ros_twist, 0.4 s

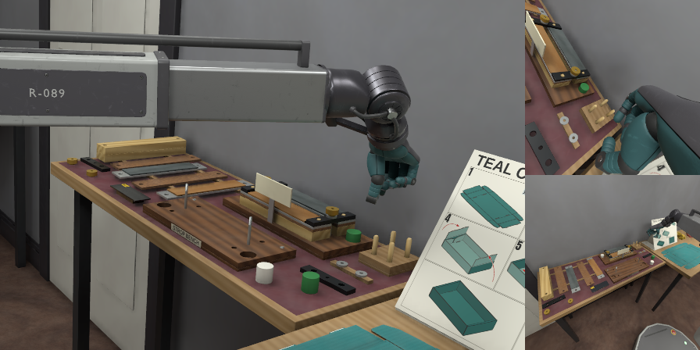R 798 -33 162, 0 -1 -100, 75 67 -1, 10, tips 17 27 104, 17 68 105, 6 36 87, -9 31 79, -18 33 70. Base. Camera 149 -1017 527, 38 88 -28, 92 -37 9

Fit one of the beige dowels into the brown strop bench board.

twist: {linear: {x: 0.130, y: 0.147, z: -0.109}, angular: {x: 0.00, y: 0.00, z: 0.47}}
gripper: {position: 0.006}
thumb: {thumb_x: 0.000, thumb_y: 0.006, thumb_z: 0.000}
index: {index_x: 0.000, index_y: -0.005, index_z: -0.001}
middle: {middle_x: 0.000, middle_y: 0.000, middle_z: 0.000}
ring: {ring_x: 0.000, ring_y: 0.000, ring_z: 0.000}
little: {little_x: 0.000, little_y: 0.000, little_z: 0.000}
cmd_vel: {linear: {x: 0.000, y: 0.000}, angular: {z: 0.000}}
